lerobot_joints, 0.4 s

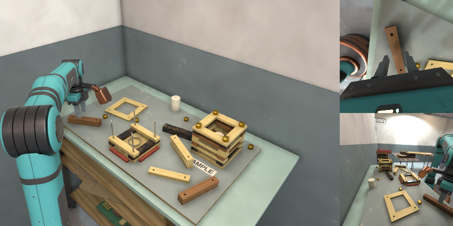R joints -56 11 93 0 76 109, 454 584 79, 0 0 -100, 80 60 0, 41. Base. Camera 43 -439 789, 58 59 -57, 73 -69 2
{"j1.pos": -56.1, "j2.pos": 11.0, "j3.pos": 93.0, "j4.pos": -0.3, "j5.pos": 75.8, "j6.pos": 109.0, "grip.pos": 37, "forward.pos": 0.0, "left.pos": 0.0, "turn_left.pos": 0.0}

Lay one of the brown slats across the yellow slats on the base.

{"j1.pos": -56.1, "j2.pos": 11.6, "j3.pos": 95.8, "j4.pos": -0.3, "j5.pos": 72.4, "j6.pos": 109.0, "grip.pos": 37, "forward.pos": 0.0, "left.pos": 0.0, "turn_left.pos": 0.0}
